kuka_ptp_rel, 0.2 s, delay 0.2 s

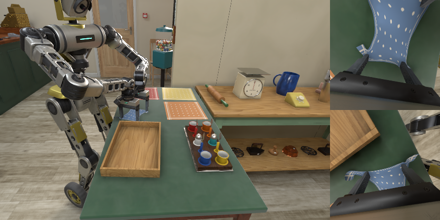R joints 62 11 -98 93 62 -79 -12, 341 22 13, 0 1 -100, -99 -15 0, 89. L joints 30 42 -62 116 46 -91 -23, 320 159 13, 0 -1 -100, -100 -10 0, 88. Torso joints 429. Base. Camera 909 -700 543, -38 80 -46, 89 45 4

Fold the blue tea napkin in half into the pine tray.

R: PTP_REL {A1 0.04, A2 0.49, A3 -0.10, A4 0.63, A5 -0.24, A6 0.15, A7 -0.09}
R: GRIP(90.1)
L: PTP_REL {A1 0.01, A2 -0.10, A3 0.01, A4 0.33, A5 -0.08, A6 -0.36, A7 0.47}
L: GRIP(88.4)
